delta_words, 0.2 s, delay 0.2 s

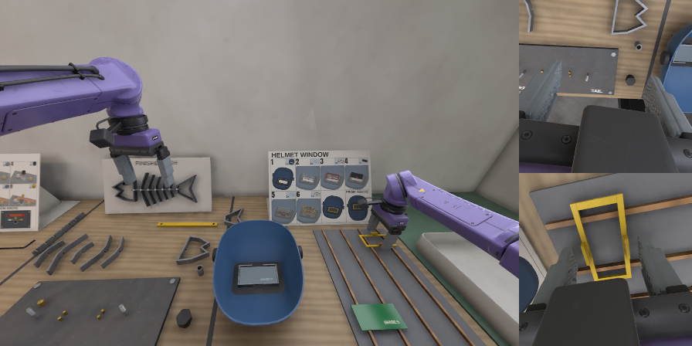R 418 481 430, 0 100 0, 3 0 -100, 70. L -276 218 375, 0 100 0, 99 0 -11, 94. Base. Camera 512, 0 47 88, 100 0 0

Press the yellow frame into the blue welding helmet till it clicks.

R right 1 down 10 tipaway 0 L right 0 B500500500
